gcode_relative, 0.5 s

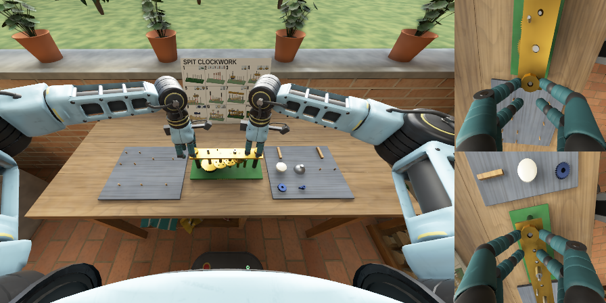R 471 -92 125, 0 0 -100, -98 18 0, 23, tips 18 -20 131, 19 20 132, -19 18 132, -19 -18 131. L 463 138 125, 0 0 -100, -99 -13 0, 24, tips 19 20 131, 19 -20 131, -19 -19 131, -19 17 131. Base. Head 0 52. Camera 130 0 551, 61 0 -79, 0 -100 0

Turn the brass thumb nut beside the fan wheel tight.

T1 G91 G1 X0.0 Y0.0 Z0.0 A0.0 B0.0 C0.0 S23.0
T1 M100 (thumb) 1.0 -2.6 0.1
T1 M100 (index) 0.0 2.8 0.1
T1 M100 (middle) 0.0 -8.1 0.0
T1 M100 (ring) 0.0 7.6 0.0
T2 G91 G1 X0.0 Y0.0 Z0.0 A0.0 B0.0 C0.0 S25.5
T2 M100 (thumb) 0.0 3.9 0.1
T2 M100 (index) 0.0 -2.9 0.2
T2 M100 (middle) 0.0 5.8 0.0
T2 M100 (ring) 0.0 -7.9 0.0
